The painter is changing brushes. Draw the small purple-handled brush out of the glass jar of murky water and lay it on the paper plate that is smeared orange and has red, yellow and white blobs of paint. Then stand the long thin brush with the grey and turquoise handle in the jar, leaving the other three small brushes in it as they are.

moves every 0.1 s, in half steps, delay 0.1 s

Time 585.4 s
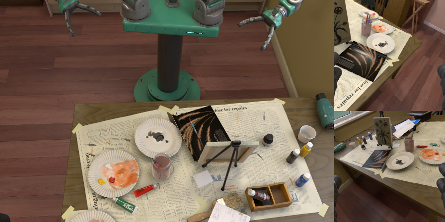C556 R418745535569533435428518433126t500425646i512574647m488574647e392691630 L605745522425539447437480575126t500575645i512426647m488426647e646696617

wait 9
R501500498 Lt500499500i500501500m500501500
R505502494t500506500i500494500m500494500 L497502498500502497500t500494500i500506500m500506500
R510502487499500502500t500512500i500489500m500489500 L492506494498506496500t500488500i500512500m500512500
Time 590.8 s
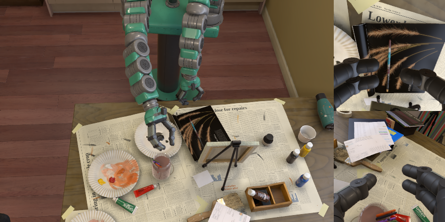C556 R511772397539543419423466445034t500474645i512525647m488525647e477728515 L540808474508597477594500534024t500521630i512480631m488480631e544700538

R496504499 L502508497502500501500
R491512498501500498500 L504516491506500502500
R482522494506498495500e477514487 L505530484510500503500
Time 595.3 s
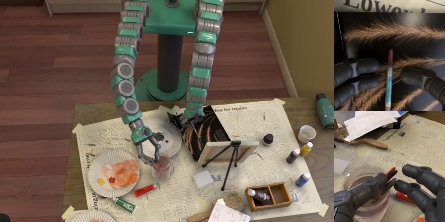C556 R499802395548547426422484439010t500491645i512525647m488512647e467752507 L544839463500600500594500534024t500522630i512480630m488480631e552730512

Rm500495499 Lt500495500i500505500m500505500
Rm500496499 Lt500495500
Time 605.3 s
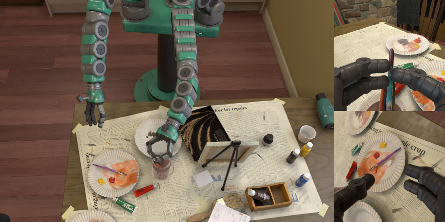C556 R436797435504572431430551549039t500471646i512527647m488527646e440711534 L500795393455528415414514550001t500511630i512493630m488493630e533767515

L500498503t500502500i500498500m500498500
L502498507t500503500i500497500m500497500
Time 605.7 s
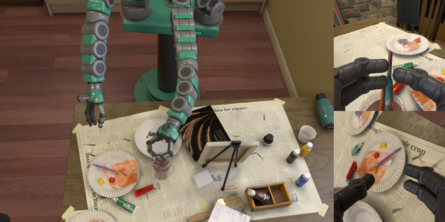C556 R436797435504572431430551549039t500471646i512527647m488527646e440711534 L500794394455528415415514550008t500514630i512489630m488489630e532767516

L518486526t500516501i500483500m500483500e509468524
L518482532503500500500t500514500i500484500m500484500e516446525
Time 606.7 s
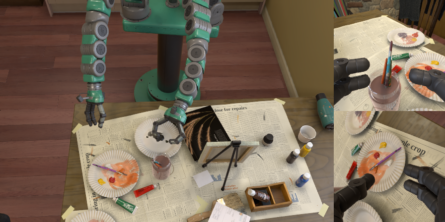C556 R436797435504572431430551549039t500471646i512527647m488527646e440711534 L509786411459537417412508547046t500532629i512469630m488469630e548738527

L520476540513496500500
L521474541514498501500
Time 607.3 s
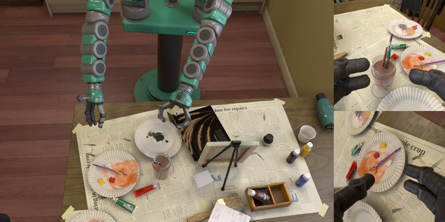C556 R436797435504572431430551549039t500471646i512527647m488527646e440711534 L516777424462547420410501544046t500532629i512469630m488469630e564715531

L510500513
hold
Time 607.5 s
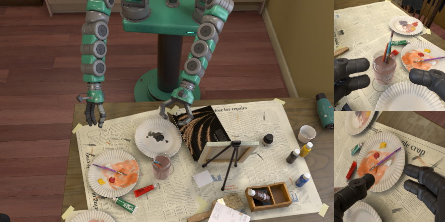C556 R436797435504572431430551549039t500471646i512527647m488527646e440711534 L517777426463550421410501543046t500532629i512469630m488469630e564712531

L501500498502500501500
hold
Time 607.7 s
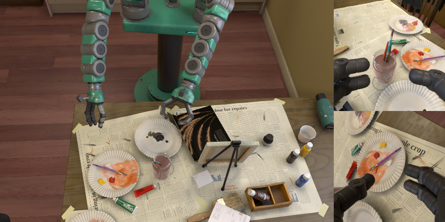C556 R436797435504572431430551549039t500471646i512527647m488527646e440711534 L517777426463550422410500543046t500532629i512469630m488469630e564712531

hold
L500500500
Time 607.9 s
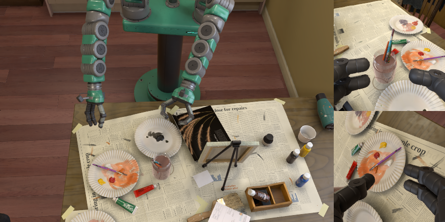C556 R436797435504572431430551549039t500471646i512527647m488527646e440711534 L517777425463550422410500543046t500532629i512469630m488469630e564711531

hold
hold
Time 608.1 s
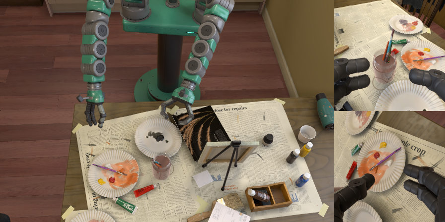C556 R436797435504572431430551549039t500471646i512527647m488527646e440711534 L517777426463550422410500543046t500532629i512469630m488469630e564711531

hold
hold
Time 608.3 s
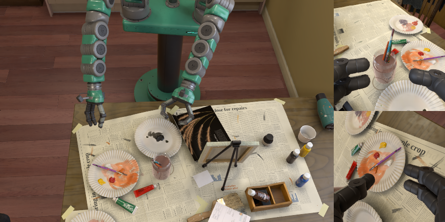C556 R436797435504572431430551549039t500471646i512527647m488527646e440711534 L517777426463550422410500543046t500532629i512469630m488469630e564711531

hold
hold
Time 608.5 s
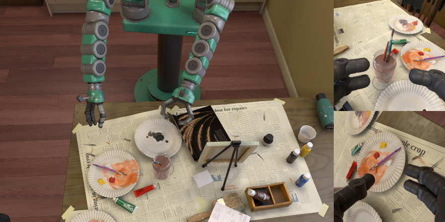C556 R436797435504572431430551549039t500471646i512527647m488527646e440711534 L517777426463550422410500543046t500532629i512469630m488469630e564711531

hold
hold
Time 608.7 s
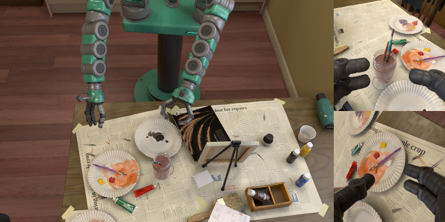C556 R436797435504572431430551549039t500471646i512527647m488527646e440711534 L517777426463550422410500543046t500532629i512469630m488469630e564711531

hold
hold
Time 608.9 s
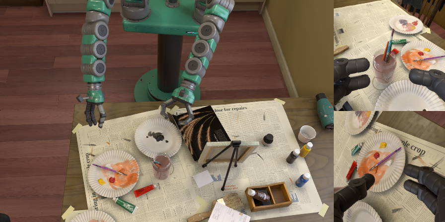C556 R436797435504572431430551549039t500471646i512527647m488527646e440711534 L517777426463550422410500543046t500532629i512469630m488469630e564711531

hold
hold
hold
L500500500
done
